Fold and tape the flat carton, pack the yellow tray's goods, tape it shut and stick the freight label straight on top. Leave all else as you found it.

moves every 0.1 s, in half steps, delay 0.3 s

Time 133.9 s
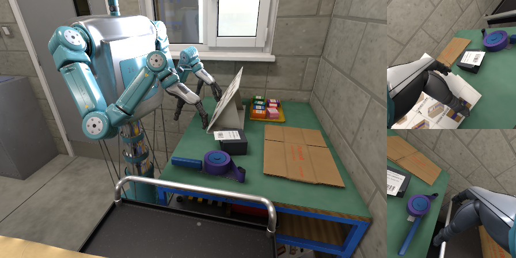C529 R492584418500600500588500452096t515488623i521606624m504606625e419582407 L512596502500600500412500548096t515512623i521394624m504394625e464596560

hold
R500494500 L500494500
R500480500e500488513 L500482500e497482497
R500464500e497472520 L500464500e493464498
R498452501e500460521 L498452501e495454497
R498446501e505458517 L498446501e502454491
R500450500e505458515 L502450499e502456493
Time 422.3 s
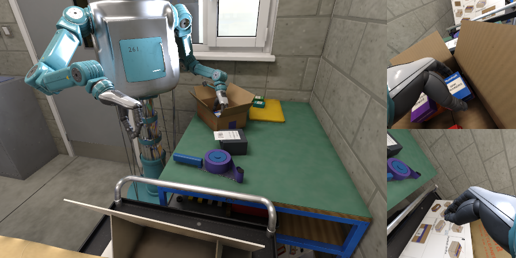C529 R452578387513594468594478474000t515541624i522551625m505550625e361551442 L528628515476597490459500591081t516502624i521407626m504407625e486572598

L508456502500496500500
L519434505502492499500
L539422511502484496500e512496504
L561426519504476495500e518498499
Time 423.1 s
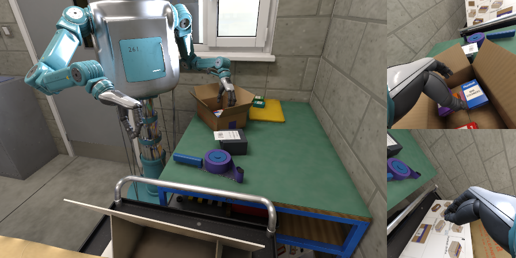C529 R452578387513594468594478474000t515541624i522551625m505550625e361551442 L538609519481597489447499585079t516501624i521406626m504406625e489571599

L566446563514474489500
L563454569516476488500
L565468573515478491500
L569484575515480493500
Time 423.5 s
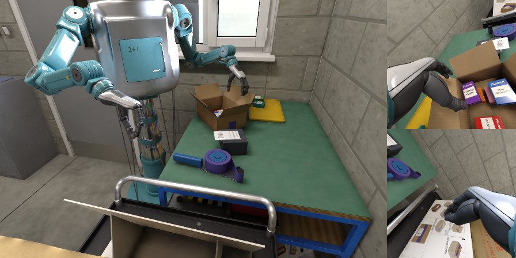C529 R452578387513594468594478474000t515541624i522551625m505550625e361551442 L554596529490599493429498571079t516501624i521406626m504406625e495569600

L573502575513482494500
L577520573512482497500
L576536568511484498500
L575548562509488499500
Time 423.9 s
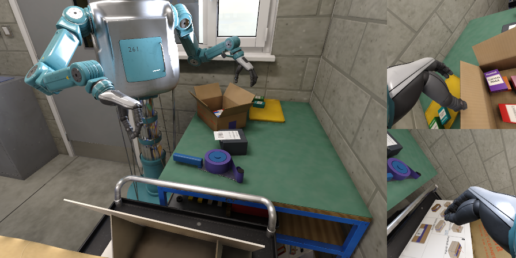C529 R452578387513594468594478474000t515541624i522551625m505550625e361551442 L569591545496600502419496559079t516501624i521406626m504406625e500565604

L571558560509490495500
L566566559509492492500
L558574558512494488500
L555576556513496487500
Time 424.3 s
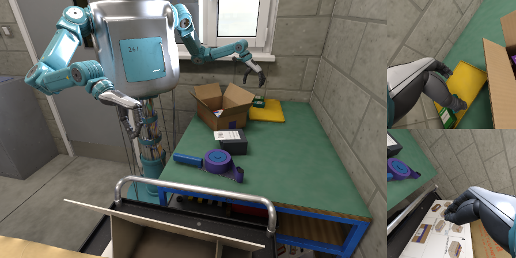C529 R452578387513594468594478474000t515541624i522551625m505550625e361551442 L585599559496600509413493549079t516501624i521406626m504406625e505563604

L548578553512498486500
L546578549511500484500
L537568543511502487500
L528548530508500490500
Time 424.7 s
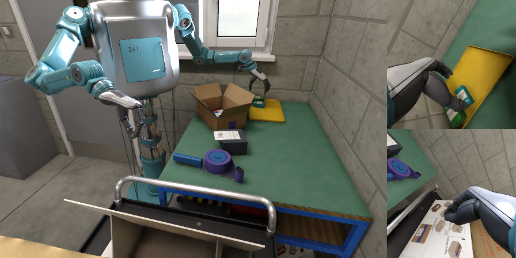C529 R452578387513594468594478474000t515541624i522551625m505550625e361551442 L597614572503599517411495545079t516501624i521406626m504406625e508563602

L514526515
L506510506502500496500
hold
hold
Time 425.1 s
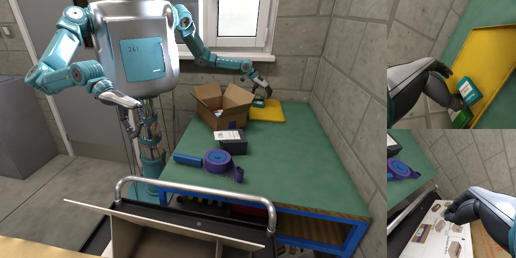C529 R452578387513594468594478474000t515541624i522551625m505550625e361551442 L605626580510597523411499545079t516501624i521406626m504406625e511565599

L499502498
hold
hold
L499500498
hold
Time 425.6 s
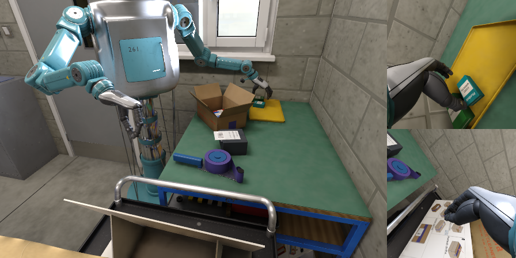C529 R452578387513594468594478474000t515541624i522551625m505550625e361551442 L605627580512597524411500545079t516501624i521406626m504406625e511565598

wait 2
L498512501t500501500i500499500m500499500
L495526503
L493538504m500499500
L495542503500498500500
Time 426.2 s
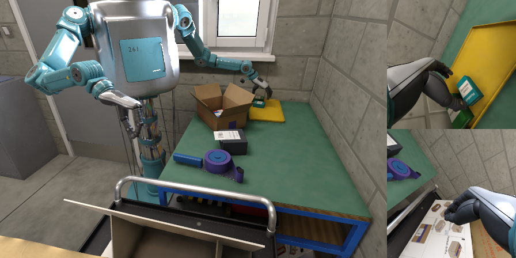C529 R452578387513594468594478474000t515541624i522551625m505550625e361551442 L605627580512597523411500545079t516501624i521406626m504406625e511565598

L497542502
L498538501
L498530501
L500520500
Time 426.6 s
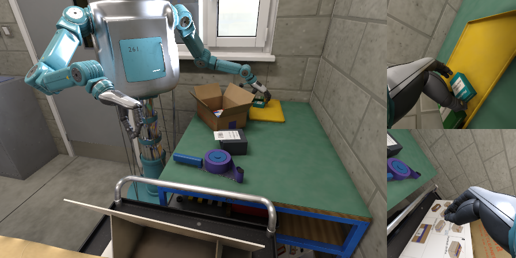C529 R452578387513594468594478474000t515541624i522551625m505550625e361551442 L604635581511597524410500544081t515501624i521406626m504406625e511566596

hold
L500502500
hold
hold
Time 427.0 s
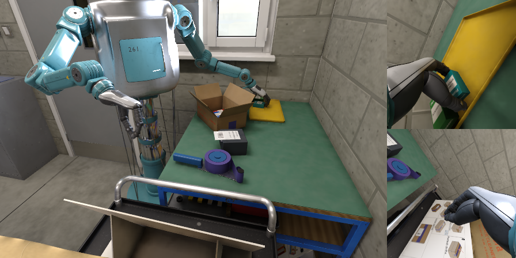C529 R452578387513594468594478474000t515541624i522551625m505550625e361551442 L604640581511597524410500544081t515501624i521406626m504405625e512567594

hold
hold
L501500502
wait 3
Lt500494500i500504500m500505500
hold
Lt500494500i500504500m500505500
Lt499494500i500504500m500505500
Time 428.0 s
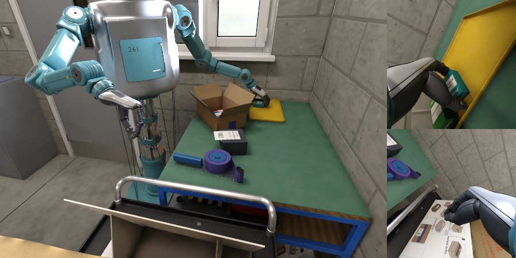C529 R452578387513594468594478474000t515541624i522551625m505550625e361551442 L604640581511597524410500544081t515501624i521406626m504405625e512567593

Lt499494500i500504500m500505500
Lt500499500i500504500m500499500
Lt500494500i500502500m500501499
Lt501487500i500506500m500504499
Lt501482499i500509500m500506499
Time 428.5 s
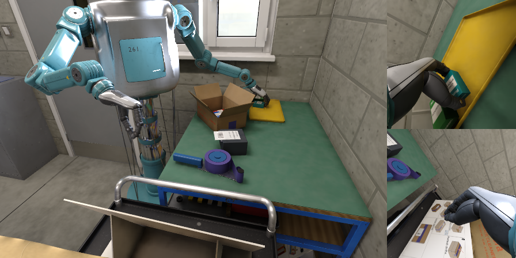C529 R452578387513594468594478474000t515541624i522551625m505550625e361551442 L604640581511597524410500544069t515495624i521411625m504411625e512567593

Lm500506500
Lt501483499i500511500m500508500
hold
hold
hold
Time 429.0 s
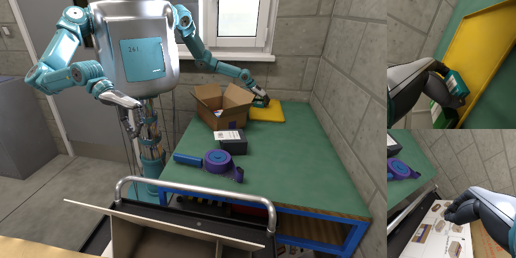C529 R452578387513594468594478474000t515541624i522551625m505550625e361551442 L604640581511597524410500544067t515493624i521411625m504411625e512567593

L500492500
L500476500
L496454498
L490430492
L480418482502498496500
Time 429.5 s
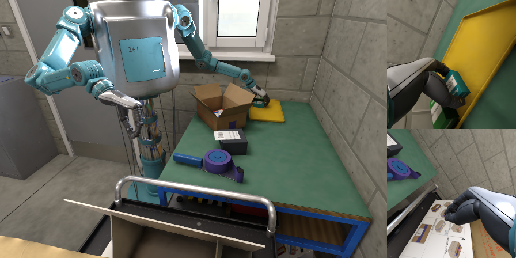C529 R452578387513594468594478474000t515541624i522551625m505550625e361551442 L604640581511597524410500544066t516493624i521412625m504412625e512567594

L465418465506496494500
L452422454509492495500e449524493
L443422452509488495500e453526484
L438422456507484496500
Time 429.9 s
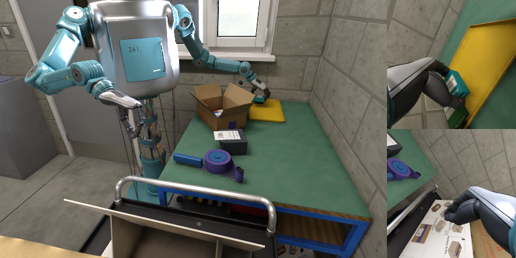C529 R452578387513594468594478474000t515541624i522551625m505550625e361551442 L602627579512596524410500544066t516493624i521412625m504412625e507566598

L436422464505480497500
L435424469503476501500
L432426473499472503500
L425434473495470503500
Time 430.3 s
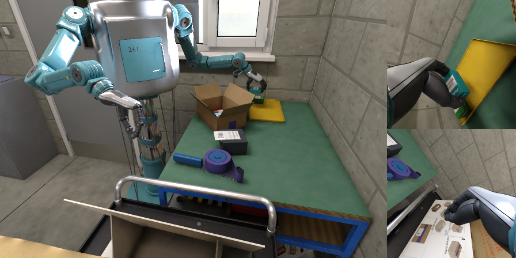C529 R452578387513594468594478474000t515541624i522551625m505550625e361551442 L590610570514594531407502537066t516493624i521412625m504412625e497571597

L419446470495468503500
L412466467496468500500e479514477
L408490460496468498500e480500505
L406514461496470498500e469496511
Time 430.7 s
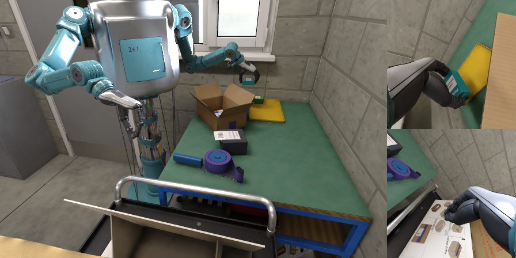C529 R452578387513594468594478474000t515541624i522551625m505550625e361551442 L576594564508594532402503518066t516493624i521412625m504412625e492575592

L408534467497472499500e448504494
L411550477496472500500e427508483
L414560489497472502500
L420564504496472505500e419494493
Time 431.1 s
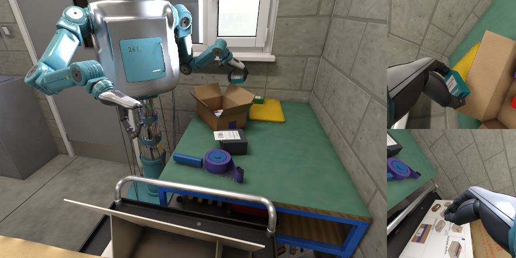C529 R452578387513594468594478474000t515541624i522551625m505550625e361551442 L556591557503595530400505495066t516493624i521412625m504412625e486576591

L427566514494470506500e440484513
L441556515494474506500e463480524
L459540513496482505500e487484524
L477522509e500490519
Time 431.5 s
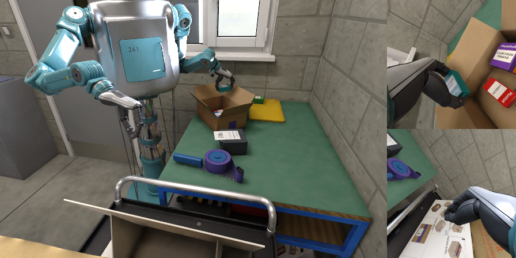C529 R452578387513594468594478474000t515541624i522551625m505550625e361551442 L538603554496596527403504475066t516493624i521412625m504412625e469576588

L490508503499496503500e503496510
hold
hold
hold
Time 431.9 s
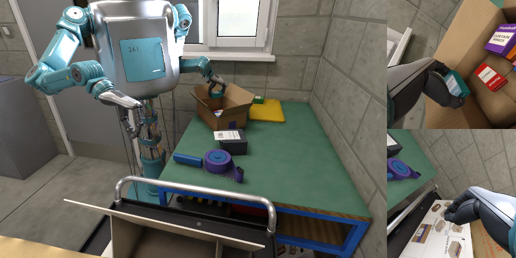C529 R452578387513594468594478474000t515541624i522551625m505550625e361551442 L528612557490597524408500461066t516493624i521412625m504412625e465573593

L498514501500502500500
L497532502
L497556502500502500500e510492520
L497574499500502500500e534492529
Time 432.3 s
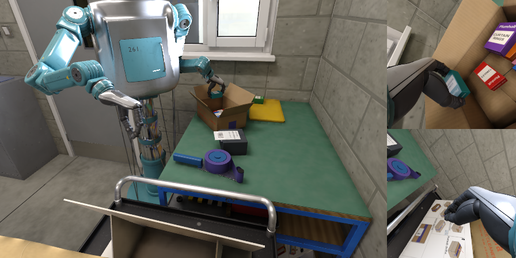C529 R452578387513594468594478474000t515541624i522551625m505550625e361551442 L528612557489597523408499461066t516493624i521412625m504412625e465573593

L498582501e545492529
L498578501e547496520
L500562500e544498515
L500546500e536498509
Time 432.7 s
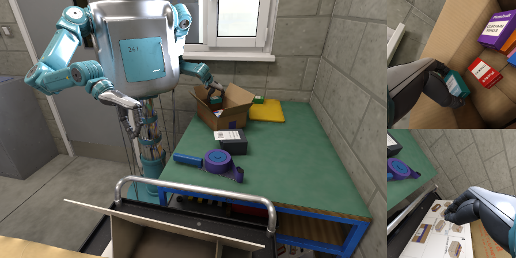C529 R452578387513594468594478474000t515541624i522551625m505550625e361551442 L527623557490597524407500462066t516493624i521412625m504412625e467571597

L500530500e521498504
L500518500
L500508500
hold
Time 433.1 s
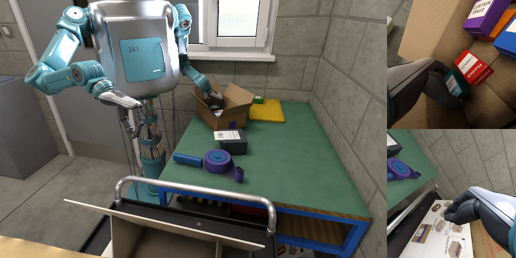C529 R452578387513594468594478474000t515541624i522551625m505550625e361551442 L527636557490597524407500462066t516493624i521412625m504412625e476571600

hold
Lt500487500i499508500m500505500
Lt500496500i500503500m500502500
Lt500501500i500499500m500499500
Lt500501500
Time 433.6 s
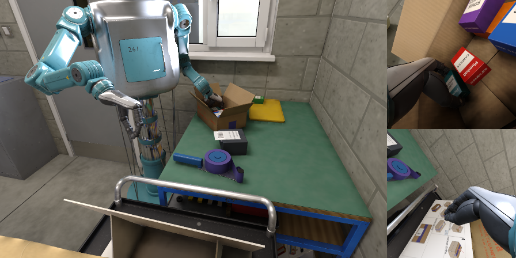C529 R452578387513594468594478474000t515541624i522551625m505550625e361551442 L527639557490597524407499462066t516493624i521412625m504412625e477571600

Lt500501500i500498500m500498500
Lt500502500i500498500m500497500
Lt500506500i500494500m500494500
Lt500506500
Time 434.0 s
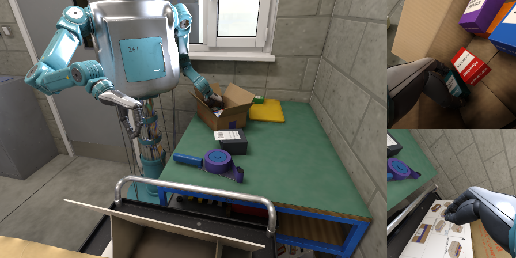C529 R452578387513594468594478474000t515541624i522551625m505550625e361551442 L527639557490597524407499462070t516496624i521410625m504410625e477571600

Li500497500m500498500
Lt500501500
hold
hold
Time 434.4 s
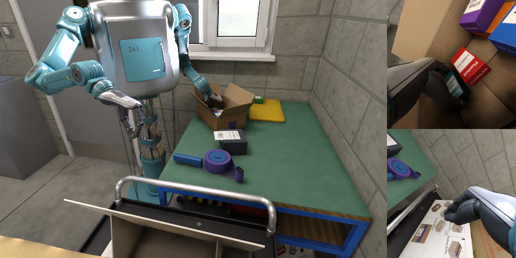C529 R452578387513594468594478474000t515541624i522551625m505550625e361551442 L527639557490597524407499462082t516502624i521405625m504405625e477571600

L500498500
L500486500
L500468500
L500438500
L502414499501500497500
L509402495500500493500e513492513
L520400490498498489500e522498505
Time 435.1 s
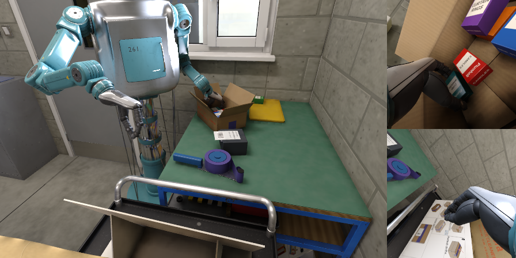C529 R452578387513594468594478474000t515541624i522551625m505550625e361551442 L527636557490597524407499462082t516501624i521405625m504405626e477570600

L536404486496496481500e511510487
L550412479493494474500e505520469
L561420477492492472500
L571426478492494475500e526524461
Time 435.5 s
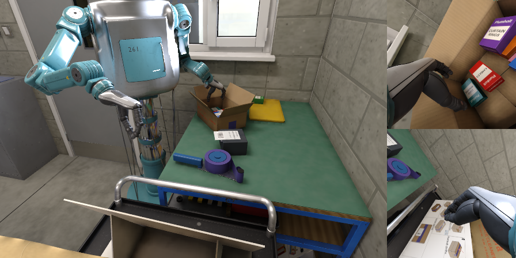C529 R452578387513594468594478474000t515541624i522551625m505550625e361551442 L529616556494597523408503462082t516501624i521405625m504405626e479569603

L581434484491496477500e528524457
L588442487489496481500e527524451
L594452493488496484500e532522453
L595462499487494487500e543512463
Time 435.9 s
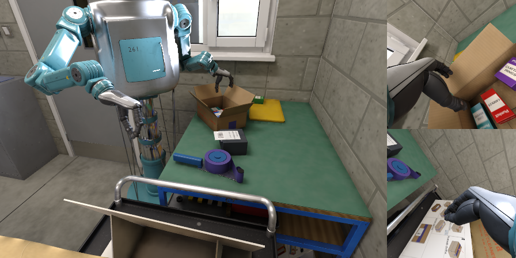C529 R452578387513594468594478474000t515541624i522551625m505550625e361551442 L542599552511598517411518457082t516501624i521405625m504405626e482573596

L595474510487492489500e549504477
L592486524487488489500e543498486
L576506545488480491500e524498493
L560524562490472495500e506500499
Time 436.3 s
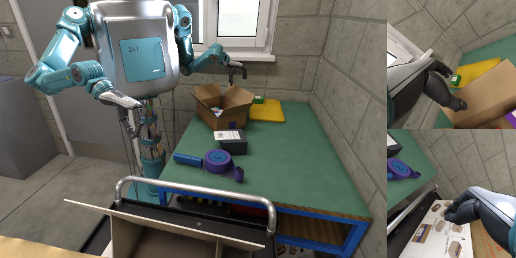C529 R452578387513594468594478474000t515541624i522551625m505550625e361551442 L562588550522597509415524452082t516501624i521405625m504405626e490577587

L544542574491468496500e494502501
L533554578490466499500e487502501
L530562580491468501500e490502499
L534566580491468501500e500502496
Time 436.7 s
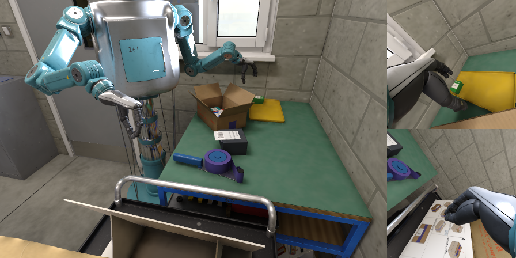C529 R452578387513594468594478474000t515541624i522551625m505550625e361551442 L579589558526597504424523439082t516501624i521405625m504405626e496577585

L541568576488470500500e515500493
L550566571486472499500
L555564567486474499500
L558562565486474499500
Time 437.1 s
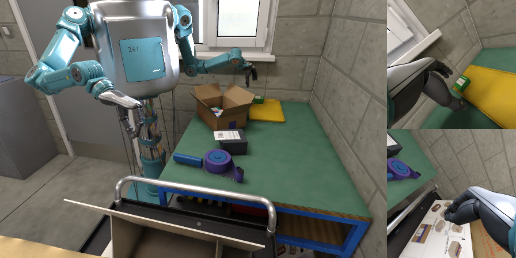C529 R452578387513594468594478474000t515541624i522551625m505550625e361551442 L586601574524597503441517421082t516501624i521405625m504405626e495577584

L560560562486476499500
L559556555486480499500
L545542540488484500500
L528528527493490500500
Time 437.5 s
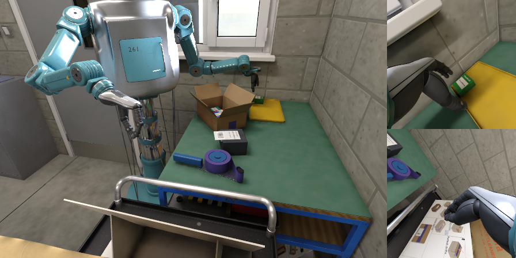C529 R452578387513594468594478474000t515541624i522551625m505550625e361551442 L597614589524597497457508410082t516501624i521405625m504405626e503576582

L513514513
hold
L500500500502498499500
hold
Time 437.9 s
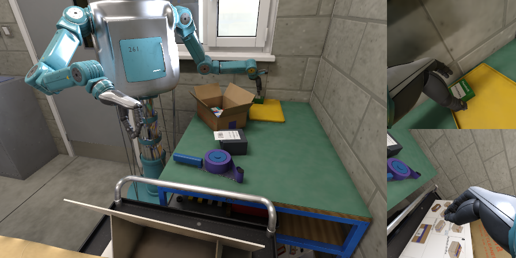C529 R452578387513594468594478474000t515541624i522551625m505550625e361551442 L607623597524597491468499405082t516501624i521405625m504405626e514573579

L500500500
Lt500497500i500503500m500502500
L498504501t500494500i500505500m500505500
L499512503
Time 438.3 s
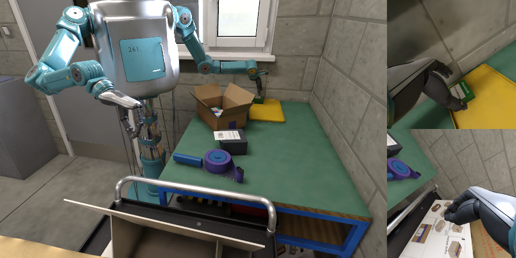C529 R452578387513594468594478474000t515541624i522551625m505550625e361551442 L607624598525597492469500405082t516501624i521405625m504405626e514573579

L496520505t499494500i500505500m500505500
L495524503i500505500m500505500
L495526503i500501500m500501500
L497530502t500492500i500504500m500502499
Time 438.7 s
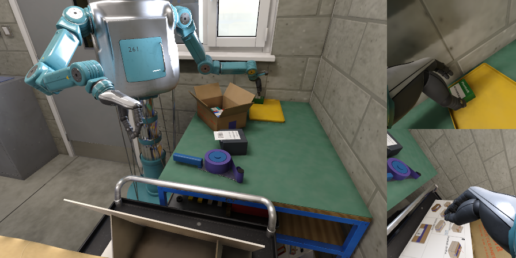C529 R452578387513594468594478474000t515541624i522551625m505550625e361551442 L607626598525597492469500405072t516496624i521409625m504409626e514573579

L498534501500498500500t500498500i500502500m500501500
L500536500t501493500i500506500m500504500
L500532500500500500500t500503500i500499500m500501500
L500524500i500499500
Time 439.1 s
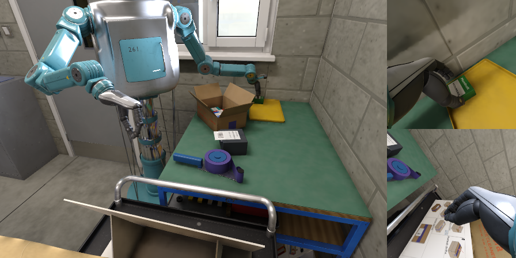C529 R452578387513594468594478474000t515541624i522551625m505550625e361551442 L606632599525597492469500405062t515490624i521414625m504413625e514573579

L500512500
hold
hold
Lt500497500i500503500m500503500
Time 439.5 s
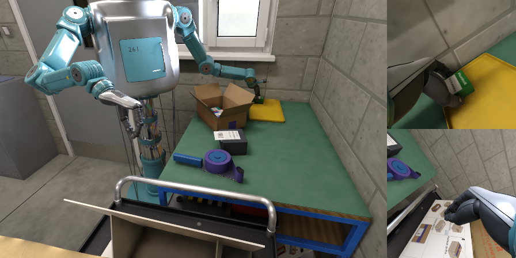C529 R452578387513594468594478474000t515541624i522551625m505550625e361551442 L606638599525597492470500405062t515491624i521415625m504414625e516573577

Lt500495500i500505500m500505500
Lt500495500
Lt500495500i500505500m500505500
Lt500496500i500505500m500505500
Lt500501500i500501500m500505500
Lt500497500i500502500m500501500
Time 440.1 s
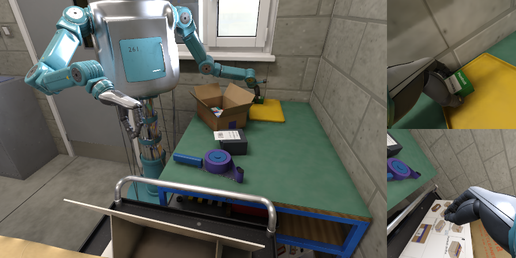C529 R452578387513594468594478474000t515541624i522551625m505550625e361551442 L606638599525597492470500405055t515488624i521419625m504418625e516573577

Lt501490499i500505499
Lt501483498i500509499m500502499
Lt501483498i499510499m500504499
Lt501483498i499512499m500507499
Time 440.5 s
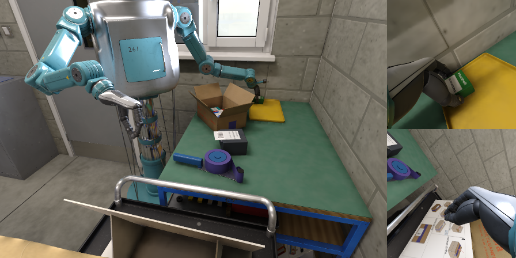C529 R452578387513594468594478474000t515541624i522551625m505550625e361551442 L606638599525597492470500405052t515488624i521421626m504421625e516573577

Lt501484498i499512498
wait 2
L500498500
L500484500e496500512
L499466498e490500515
L497438495501500497500
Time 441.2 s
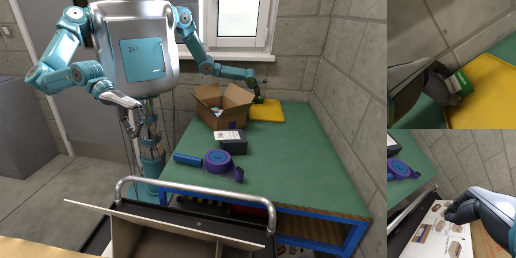C529 R452578387513594468594478474000t515541624i522551625m505550625e361551442 L606638599525597492470500405048t515485624i521422625m504422625e516573577

L490418487503498493500
L479410473508496486500
L470410458512494481500
L462412448516492476500
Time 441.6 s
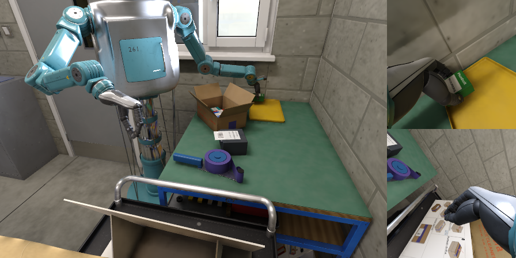C529 R452578387513594468594478474000t515541624i522551625m505550625e361551442 L606631598526596492470500405048t515485624i521422625m504422625e513573579

L457414444517492474500
L453418442515494475500e452516487
L450420444514496477500e464506510
L444426445514498480500e471498534
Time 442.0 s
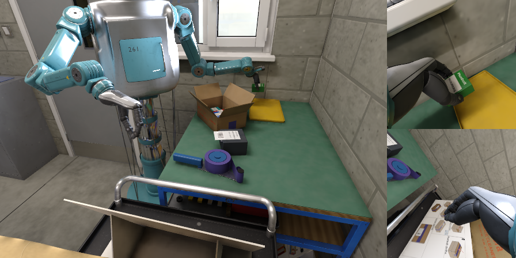C529 R452578387513594468594478474000t515541624i522551625m505550625e361551442 L601611591538592501474512404048t515485624i521422625m504422625e503577577

L436434448511504484500e472494538
L426444451508510490500e459496529
L417454455507516496500e445500521
L410470456503522498500e428496524
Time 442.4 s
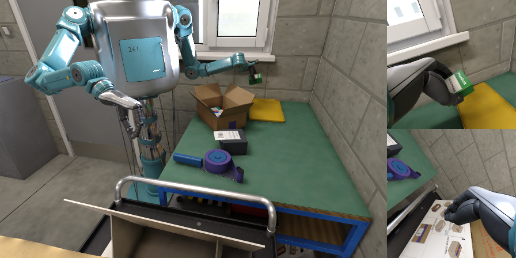C529 R452578387513594468594478474000t515541624i522551625m505550625e361551442 L591594580553584512480526405048t515485624i521422625m504422625e495579579

L405488459502526499500e419486537
L405506459499530498500e425466569
L406524461495532496500e445444599
L411540460494534494500e469430607
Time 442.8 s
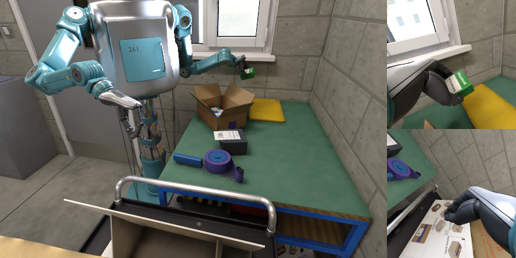C529 R452578387513594468594478474000t515541624i522551625m505550625e361551442 L574584570559580510472531409048t515485624i521422625m504422625e484579585

L417552459495536496500e497428600
L427558460496538500500e510438575
L438558463497536507500e508454551
L452552466499534514500
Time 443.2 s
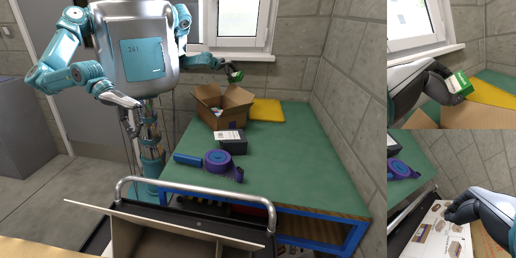C529 R452578387513594468594478474000t515541624i522551625m505550625e361551442 L554588561562578495453531417048t515485624i521422625m504422625e472568602

L465542470501532521500
L477534474504528526500t500483498i500510499
L487526478508526528500
L492520479509524530500
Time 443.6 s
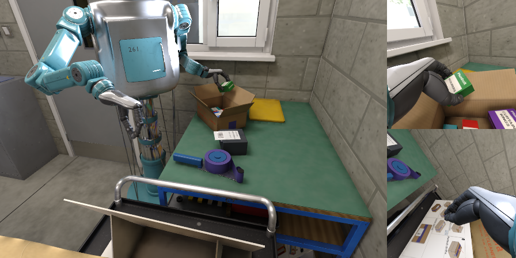C529 R452578387513594468594478474000t515541624i522551625m505550625e361551442 L541599552556580478433528431048t515486624i521422625m504422625e473559613

L493518481509522530500e549492508
L494518483508522528500
L495516484509520527500
L496510486508516521500
